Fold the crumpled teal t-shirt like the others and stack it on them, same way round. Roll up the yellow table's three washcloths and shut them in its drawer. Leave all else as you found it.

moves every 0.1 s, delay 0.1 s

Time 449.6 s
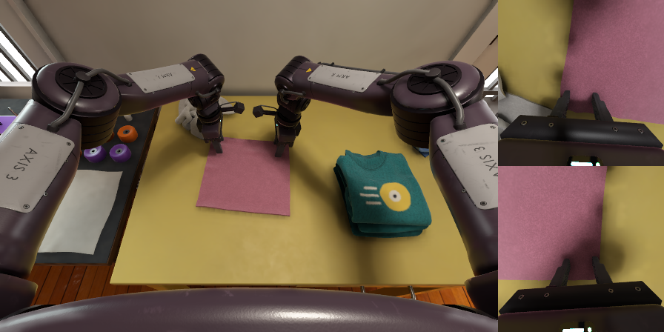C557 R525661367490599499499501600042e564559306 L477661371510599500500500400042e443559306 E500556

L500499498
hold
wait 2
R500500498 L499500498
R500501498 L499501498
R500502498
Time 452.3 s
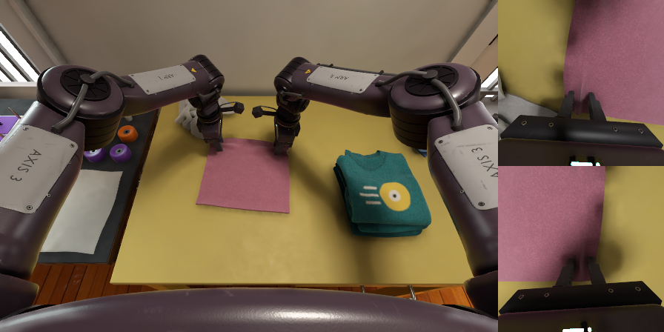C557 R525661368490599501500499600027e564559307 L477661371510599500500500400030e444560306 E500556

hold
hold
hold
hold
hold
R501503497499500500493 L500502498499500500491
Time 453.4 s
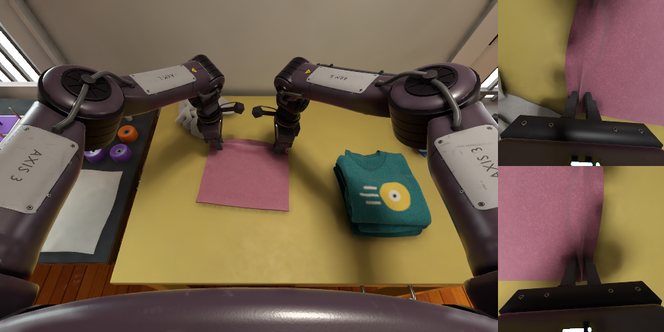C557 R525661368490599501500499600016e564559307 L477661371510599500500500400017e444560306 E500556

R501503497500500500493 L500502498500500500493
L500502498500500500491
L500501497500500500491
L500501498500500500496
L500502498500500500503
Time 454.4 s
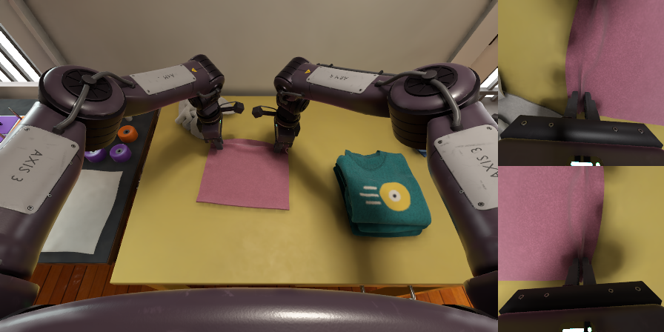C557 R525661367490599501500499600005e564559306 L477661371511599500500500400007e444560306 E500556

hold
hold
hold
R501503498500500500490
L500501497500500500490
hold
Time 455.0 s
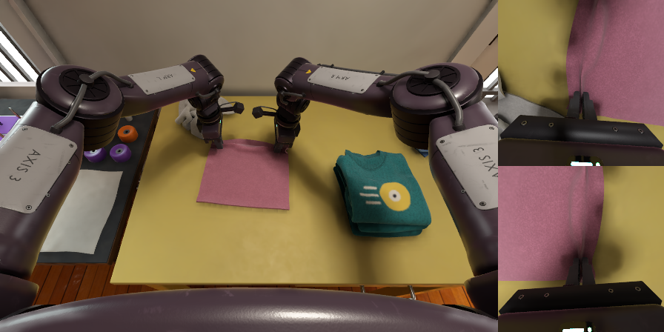C557 R525661367489599501500499600004e564559307 L477661371511599500500500400005e444560306 E500556

L500502498
R501502498
hold
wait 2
R501503498 L499501497
hold
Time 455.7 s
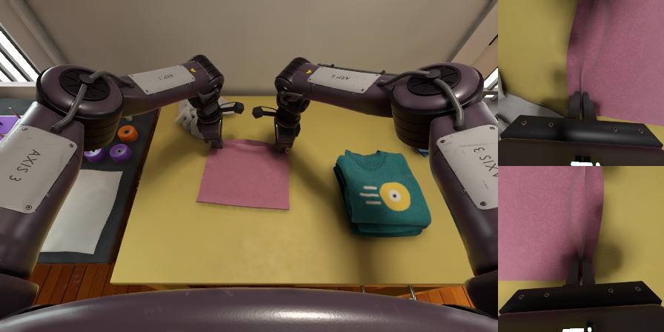C557 R525661367489599501500499600004e564559306 L477661371511599500500500400004e444560306 E500556

hold
L500501498
hold
hold
R501494497 L500493496
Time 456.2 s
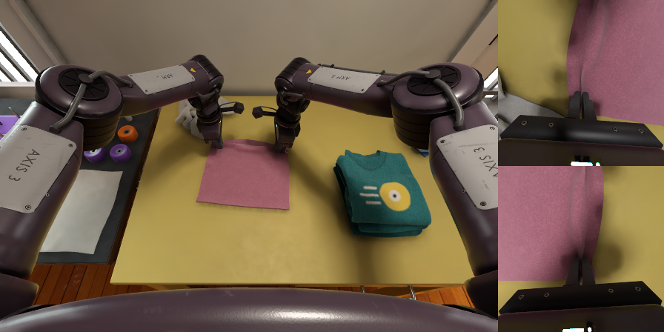C557 R525661367489599501500499600004e564559306 L477661371511599500500500400004e444560306 E500556

R501485496499501500500 L500484495499500501500
R501479496 L499479495
R501477495499500500500 L500477493500501500500
R500474492 L499474490
R498471490 L499470489500500500500
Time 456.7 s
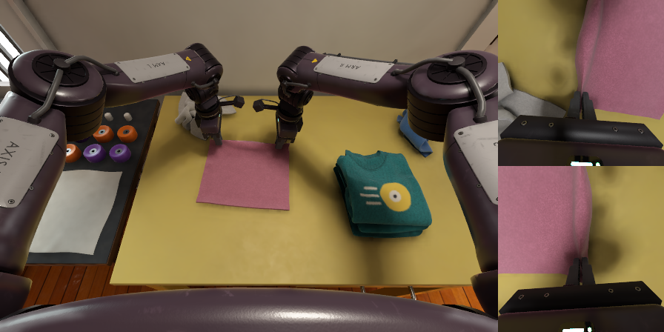C557 R525652365489599500500500600004e569552306 L477652369510599500500500400004e437552306 E500556

R499469490 L498468488
R499468490 L499469488
R500469490 L499469488
R499469490e504482497 L498469488
R499469490 L499469488e494482496
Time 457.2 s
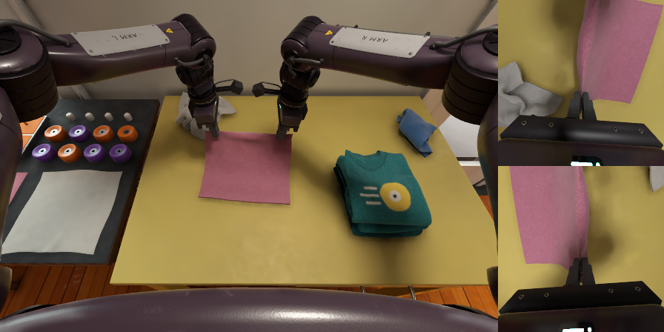C557 R524635361489599500500500600004e576542304 L477635363510599500500500400004e428542303 E500556

R499469490 L499469488e495480495
R499470491 L498469489e495484495
R499470493e498479496 L498470490e496486495
R499470493e496478495 L498471490e499481495
R498470493e496479495 L499471490e500479493
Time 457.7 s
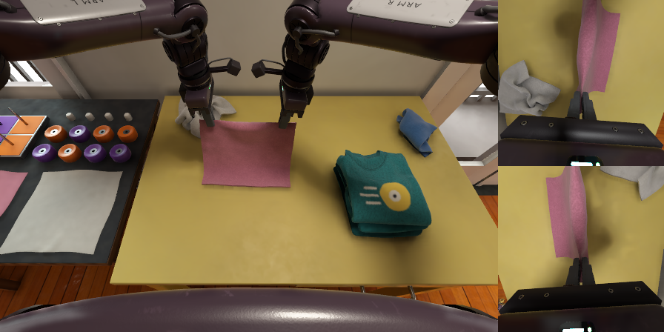C557 R524618357489599500500500600004e578531300 L476618358510599500500500400004e423531300 E500556

R499471493e495479494 L499471490e499485494
R499473492e497482494 L498473489e497491495
R499487486501500500500 L499487484501500500500
R499501480503500500500 L500501479503500500500
R500508476504500500500 L500508477503500500500
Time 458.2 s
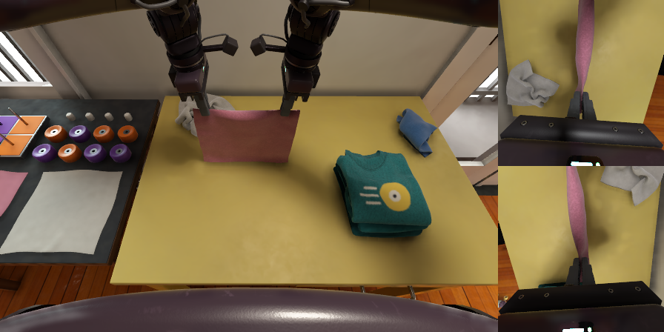C557 R523607352490599501500499600004e582524297 L475607351510599501500501400004e417526296 E500556

R500510475503500500500 L500510476503500500500
R501517475502500500500 L501516475503500500500
R500523474503500500500 L500523474503500500500
R500525473503500500500 L500526473503500500500
R500525473503500500500 L500525473503500500500
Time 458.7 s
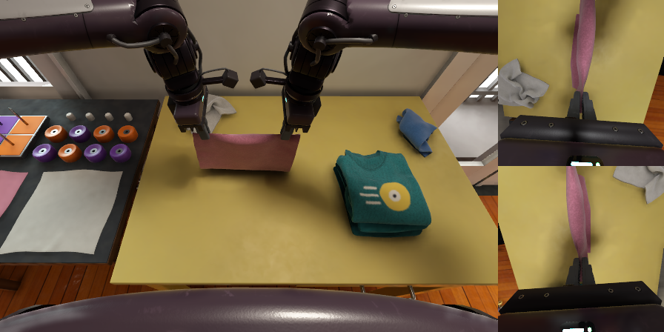C557 R523616338490599507500493600004e592529295 L475616338510599507500507400004e408531293 E500556

R500526473503500500500 L500525472503500500500
R500526472503500500500 L500526472503500499500e493510498
R500525473503500501500 L500525473503500499500e493510498
R500524473503500500500 L500524473502500500500
R501524473502500500500 L500525473502500500500
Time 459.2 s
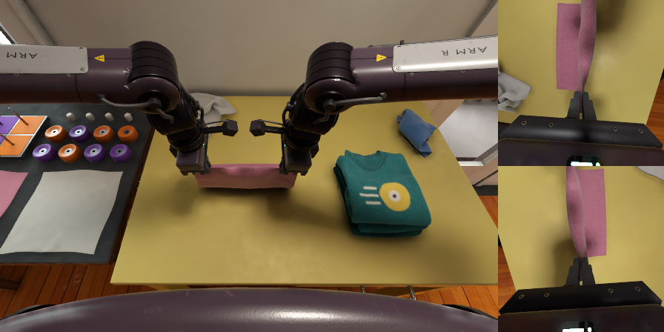C557 R523630325489599512500488599004e596534294 L476629325511599512500513401004e403536291 E500556

R500524473502500500500 L500525473503500500500
R500525473503500500500 L500524473
R500524473 L499523473502500500500
R500520475 L500520475501500500500
R500517477499500500500 L500517477499500500500e503507503
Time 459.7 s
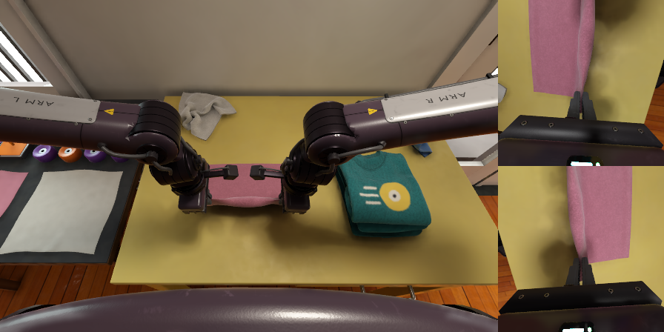C557 R523645310490598516500484599004e596544296 L475644309510598516500516401004e402545292 E500556

R500516478498500500500 L500516478498500500500e503507503
R500515478497500500500 L500515479497500500500
R500510484495500500500 L500511483495500500500
R500506489492500500500 L500506489493500500500
R500504491491500500500 L500504492491500500500
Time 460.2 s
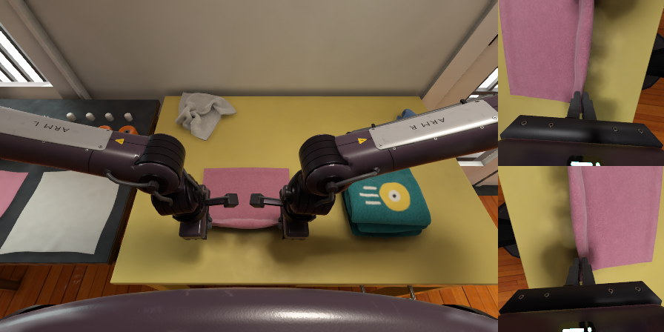C557 R523652299490599509500491600004e595549297 L475652299510599510500510400004e403549294 E500556

R501504492492500500500 L500503492491500500500
R501502495495500500500 L500501494494501500500
hold
hold
hold
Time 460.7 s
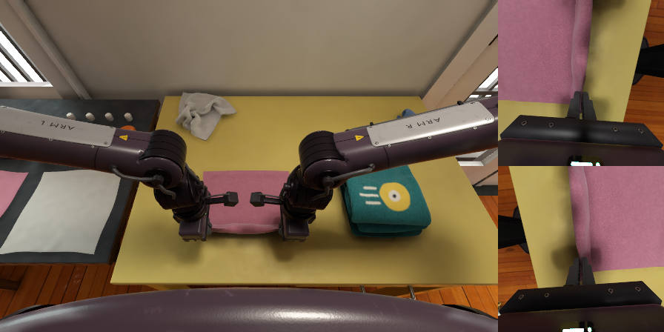C557 R523654297490599500500500600004e596550297 L475653297510599499499499400004e403550294 E500556

hold
hold
R499500501 L501500500
hold
hold
hold
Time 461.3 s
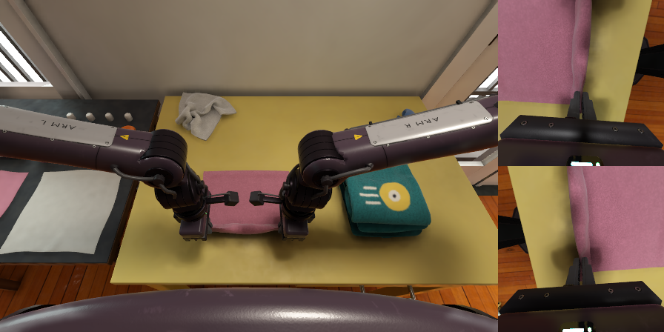C557 R523654297490599500500500600004e595550297 L476653297510599499499499400004e403550294 E500556

hold
R501498501495500500500 L500498501495499500500
R501496503490500500500e498496501 L500498504491499500500
R500496504488500501500e495495502 L500498505489500500500
R500497504488500500500e496500503 L500498504488500500500
R500499505487500500500e493502505 L500498504487500500500
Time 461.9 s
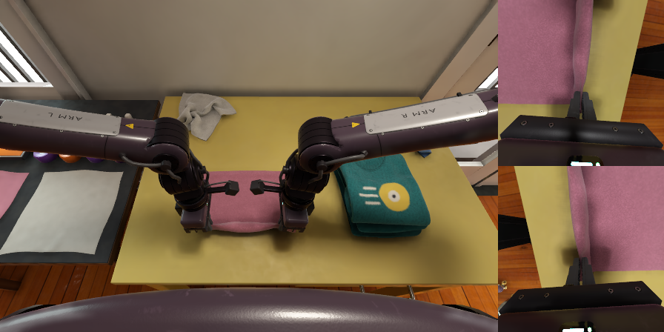C557 R523653299489598484500516599004e594549298 L476653299510598484500484401004e405550295 E500556

R500499505485500500500 L500499505485500500500
R500499506484500500500 L500499506484500500500
R500500506484500500500 L500500505484500500500
R500500507484500500500 L500501506485500501500
R500502507485500500500 L500502506485500501500
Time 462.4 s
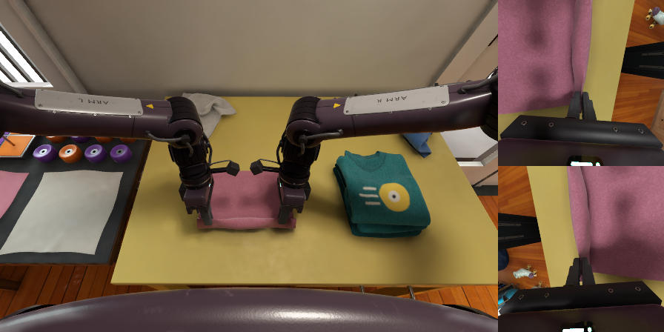C557 R523653303489589455500545589004e586552302 L475653303510589456500456410004e413552299 E500556

R500503507486500500500 L500503506485500500500
R501503506486500500500 L500503507486500500500
R501503505488500500500 L500503506488500500500
R500504504490500500500 L500504504490500500500
R500505503490500499500 L500505503491500500500e533506508
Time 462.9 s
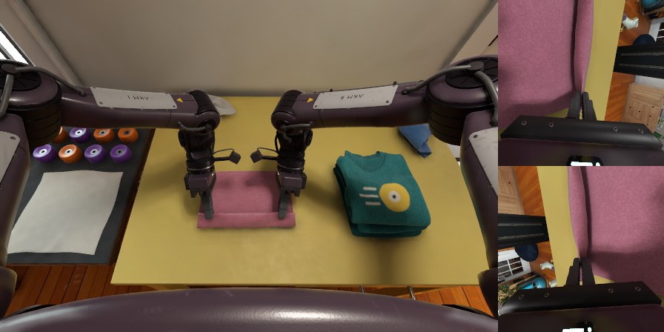C557 R523655307489577437500564577004e574556305 L475655306510577437500436423004e425556304 E500556

R500505504492500500500e464506504 L500505503492500501500e534505507
R500505504495500500500e470503502 L500504505494500500500e531505504
R500504504497500500500e477503501 L500504503e523504502
L500503501499500500500
hold
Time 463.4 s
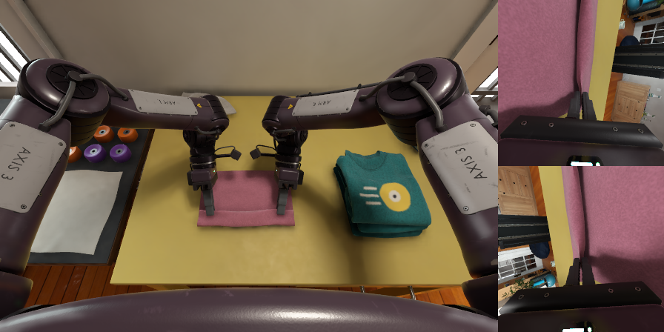C557 R523657310489569428500572569004e560558306 L476657309510569429500428430004e439558306 E500556

hold
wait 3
L500499497
R501499497
hold
hold
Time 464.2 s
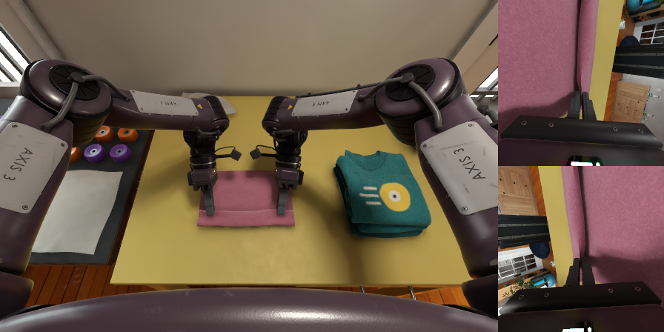C557 R523657309489569428500572569004e560558307 L476658309510569429500428430004e440558306 E500556

hold
R500500498505499500510 L499500497505500500510
R500500498511499500508 L499500497511500500508
R500499498514500500500 L499498498513500500500
R500499499514500500511 L500498499514500500511
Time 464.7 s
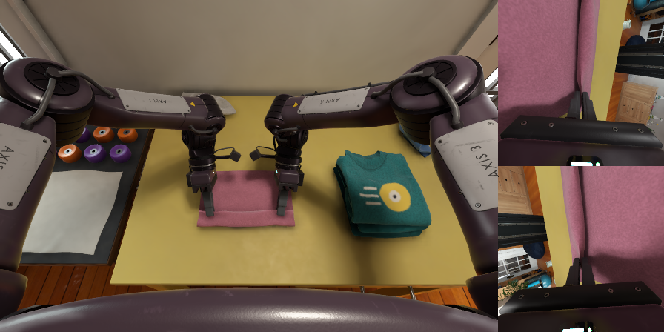C557 R523658309490574434500566575004e566556306 L475658308510575435500434425004e432557305 E500556

R500500500514500500500 L500500500515500500500
R500501501515500500507 L500501501515500500506
R500501501516500500500 L500500501515500500500
R500500500515500500510 L500500500515500500504
R500500500515500500500 L500500500515500500500
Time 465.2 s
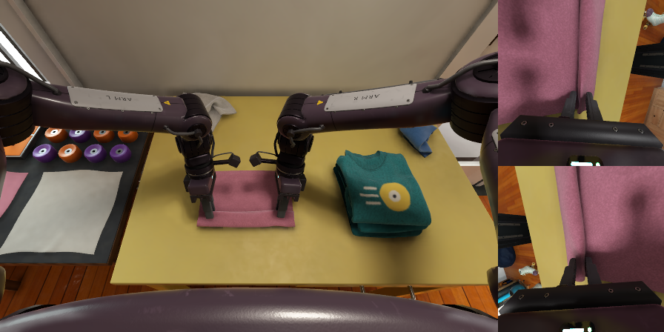C557 R523658310490591460500540592022e583552302 L475658309510591460500460408022e416552300 E500556

R500500501515500500504 L500500501515500500504
R500500501515500500500 L500500501514500500500e489495495
R500500501514500500504 L500500501514500499504
R500500501513500500500 L500500501514500499500
R500499502513500500500 L500499501513500500500
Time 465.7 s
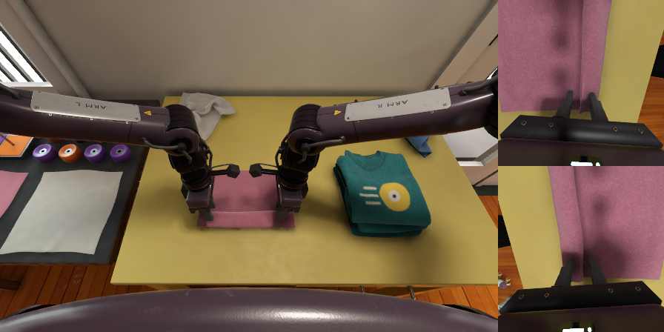C557 R523659311490598484500516599030e589550300 L475658310510598484500484401030e410550298 E500556

R501498502509500500500 L500498502509500500500
R500497501504500500503e500495500 L500497501504500500503
R500496501502500500500 L500496501502500500500
R500496500502500500500 L500496501502500500500
R500496500 L500496500
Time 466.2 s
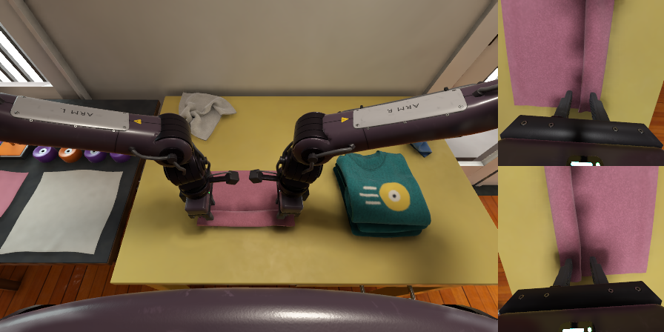C557 R523657312490599498500502600033e591548299 L475657311511599499500499400033e407549296 E500556

R500496500 L501496500
R501496500 L501496500
R501496500 L500496500
hold
hold
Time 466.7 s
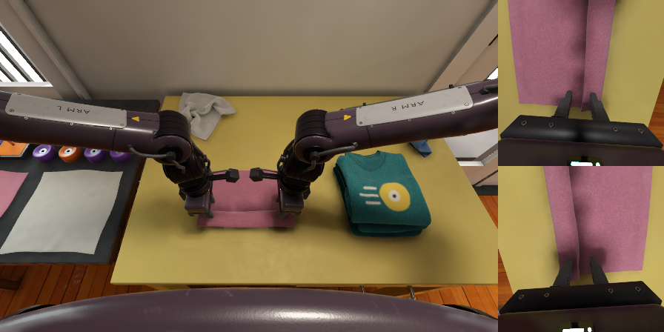C557 R523656313490600499500501600033e591547299 L475655312511599500500500400033e406548296 E500556

hold
R499497500 L500497500
R499494501501500501500 L500494501e503495501
R500492501 L500492501
R500493502 L501493502
R500494511 L501494510
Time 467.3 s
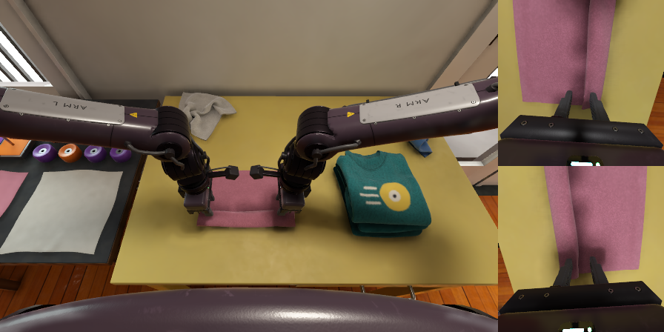C557 R523653313489599500500500600033e592546298 L475653313511599500500500400033e406546295 E500556

R500495520498500500503 L500496520499500500503
R500496523497500500500 L500497524498500500500
R500497522498500500500 L500497522498500500500
R500498513 L500497512
L500498503
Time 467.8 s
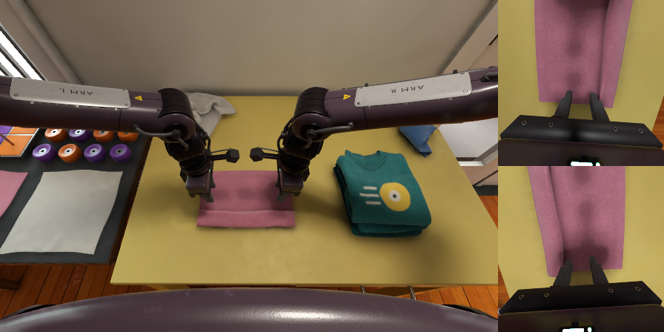C557 R523651324489599497500503600033e590545299 L475651323511599497500497400033e410546297 E500556

hold
hold
hold
hold
hold
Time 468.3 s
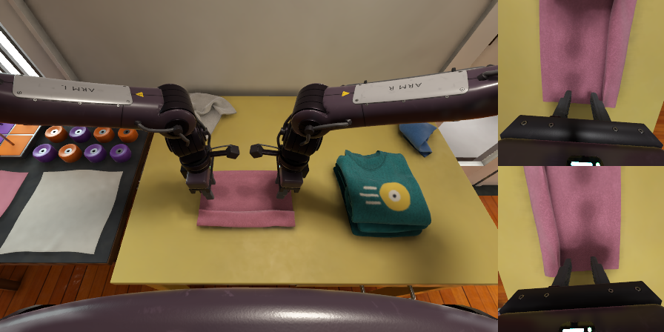C557 R523651324489599497500503600036e590545300 L475651324511599497500497400036e410546297 E500556

hold
R500503512499500500500e491500504 L500503511499500500500
R500507526e482503508 L500507524498500500500e516503508
R501509533498500499500 L500509530498500500500e520504510
R501509532 L500509530498500501500e520507510
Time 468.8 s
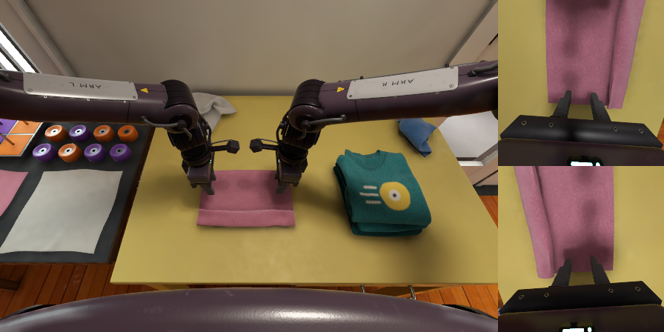C557 R523652331489599496500504600036e586545302 L475652329511599496500496400036e413546299 E500556

R501508530499500500500 L501509528e522508510
R501508527499500500500 L501508525499500500500
R500512516 L500511515
R500515504 L500515504
R500509500 L500510499
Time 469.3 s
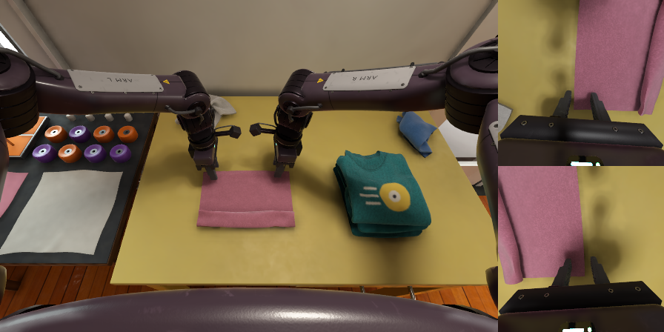C557 R523659345490599493500507600036e576550304 L476659343510599492500492400036e423550303 E500556

hold
hold
hold
hold
L500499500
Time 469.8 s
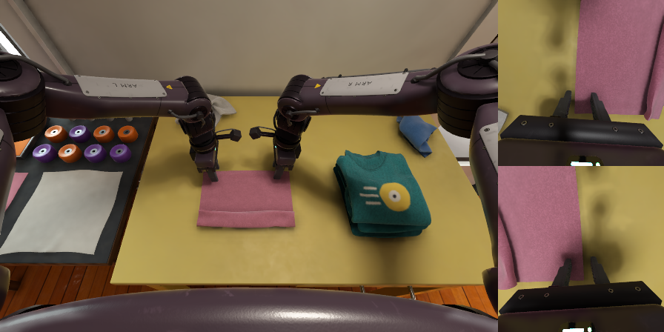C557 R523661345490599493500507600036e575552305 L476661343510599493500493400036e423552303 E500556

R500499500
hold
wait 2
R500500498 L500500499
R500501498 L500501499
R501502498
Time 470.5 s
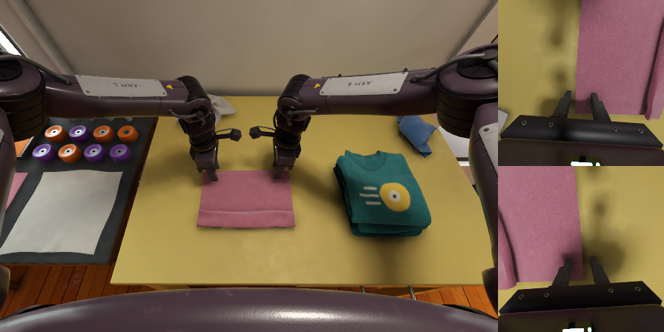C557 R523661346490599493500507600036e575552305 L476661344510599493500493400036e423552303 E500556

R501502498499501500500 L500501498
R500502497499501500493 L500501498501500500493
R501502496500500500500 L500501497
R501502494500500500487 L500501495500500500487
R500502494 L500500495
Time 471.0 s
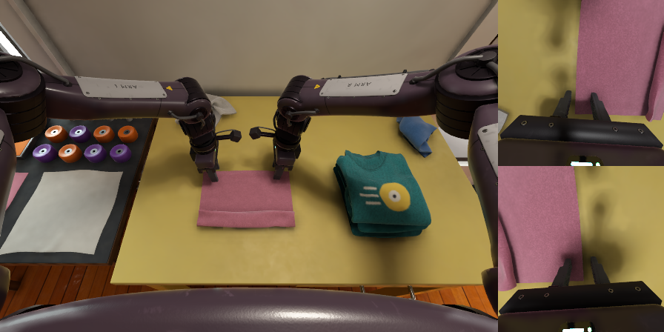C557 R523662345490599493500507600031e575552305 L476662343510599494500494400036e423552303 E500556

R500501495500500500492 L500500495499500500481
R500501495 L499500496
R501502496500500500494 L499501496500500500492
R501502495 L500501496
R500502494499500500494 L500501497501500500495
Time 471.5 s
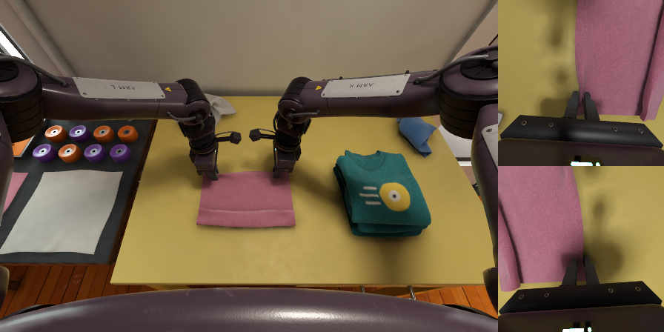C557 R523662344490599493500507600012e577552305 L476662341510599493500493400009e422552303 E500556

R500502494499500500494 L500501496
L500501496
R501503496
hold
hold
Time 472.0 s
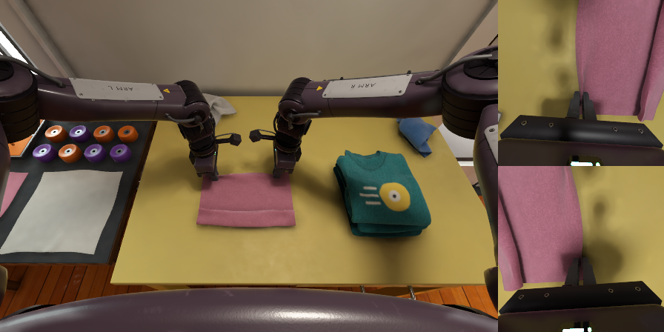C557 R523661343490599493501507600006e577552305 L476662340510599494500494400005e421552303 E500556

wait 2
R501501495 L500500498
R501500495500499500500 L499499497499500499500
R501500495 L499497497
R502498494500500500490 L500495496
R502493490501500500500 L500490492501499500500
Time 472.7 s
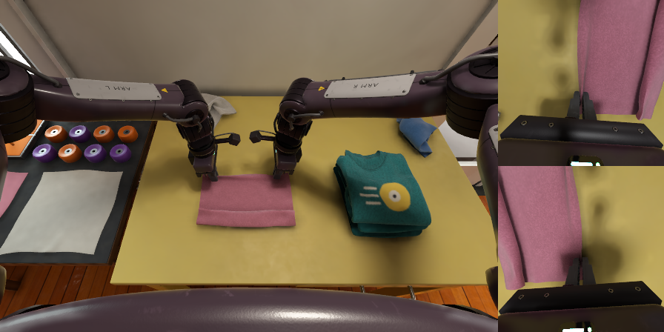C557 R523660341489599493500507600004e579551304 L476661339511599493500493400005e420552302 E500556

R501487485502500500500 L500485487502499500500
R500481480503500500500 L500481482503500500500
R500478478504500500500 L499480478504500501500
R501478477504500499500 L500479478504500500500
R501478477504500499500 L500479478504500500500
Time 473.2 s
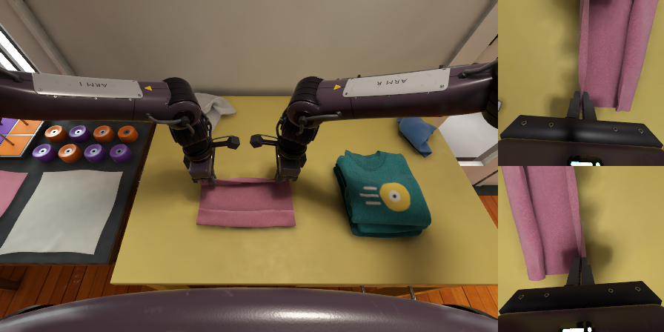C557 R523651331490599499500501600002e588545300 L476651330511599499500499400005e411546298 E500556

R500479478505500500500 L499480479505500500500
R500481478505500500500e510487493 L500481481505500500500
R500481479505500500500 L500482481505500500500
R501481480505500500500 L500482481505500501500e492488493
R501481479505500500500 L500482480505500500500e494488493
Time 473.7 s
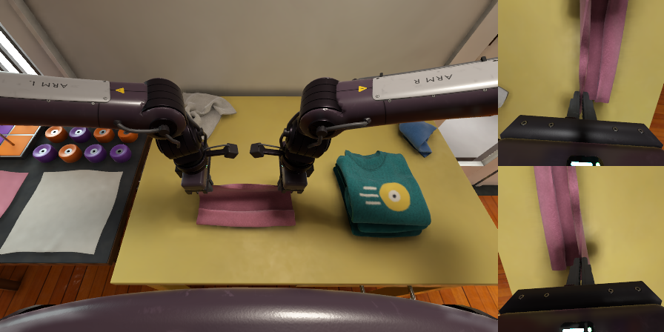C557 R523641321489599508500492600002e594539297 L475641321511599508500508400005e405542294 E500556

R500481479506500500500 L500483480506500500500
R500487477509500500500 L500488478509500500500
R500495474511499499500 L499496476511500500500
R500503476511500499500 L500504478511500501500
R500509481509500500500 L500509481509500501500
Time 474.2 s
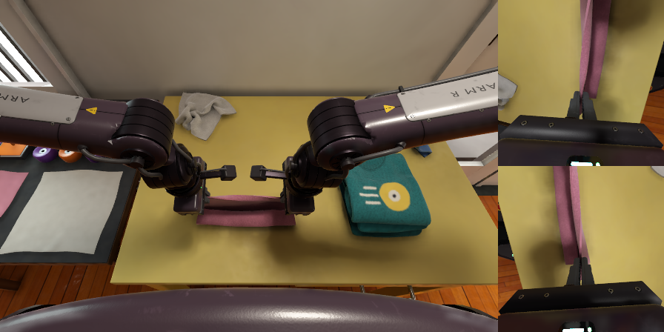C557 R523634309490596524499476597002e597536294 L475636309511597524501524403005e400538290 E500556

R500507489505500500500 L500507489506500500500
R500502496502500500500
hold
hold
hold
